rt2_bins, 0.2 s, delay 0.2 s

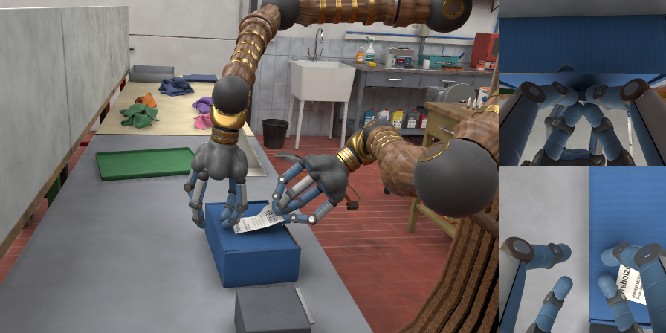R 718 37 106, 12 2 -99, -76 64 -8, 51, tips 0 -34 179, 35 11 179, 8 36 180, -33 0 179. L 561 39 121, 77 4 -63, -49 67 -56, 9, tips 0 19 177, 18 -4 176, 1 -10 174, -11 2 174. Base. Camera 783 987 558, -14 -93 -33, -99 13 6

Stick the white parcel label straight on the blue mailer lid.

0 131 128 145 126 145 128 186 128 128 128 127 125 127 126 127 128 128 128 128 127 147 138 122 145 124 206 128 133 128 133 129 128 127 126 128 126 128 129 128 128 128
